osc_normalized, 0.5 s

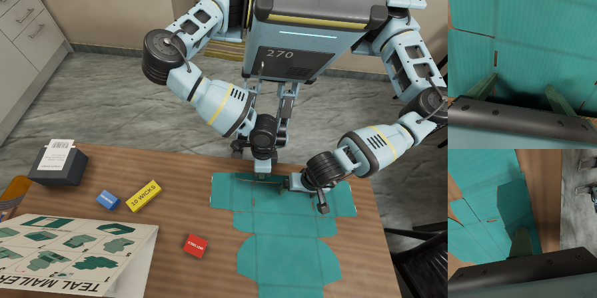R 509 -78 847, 20 17 -96, -98 2 -20, 0. L 549 52 815, 1 0 -100, 1 -100 0, 100. Base. Camera 782 -209 1497, -48 -1 -87, -10 99 4

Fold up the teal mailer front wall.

[-0.269, -0.231, 0.297, -0.138, -0.110, -0.005, 0.67, 0.000, 0.000, 0.000, 0.000, 0.000, 0.000, -0.82, 0.000, 0.000, 0.000]
